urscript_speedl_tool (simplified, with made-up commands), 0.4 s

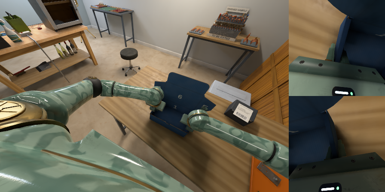R 270 573 238, 19 93 31, 86 -1 -52, 9. L 79 565 347, 14 96 25, 87 0 -50, 14. Base. Camera 592, 0 78 63, 100 0 0

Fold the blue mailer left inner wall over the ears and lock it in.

right: speedl(in_tool([0.000, 0.000, 0.000, 0.00, 0.00, 0.00]), a=5)
right: rq_move(236)
left: speedl(in_tool([0.004, 0.000, 0.018, 0.00, 0.18, 0.01]), a=5)
left: rq_move(238)
set_base([0.000, 0.000, 0.000])
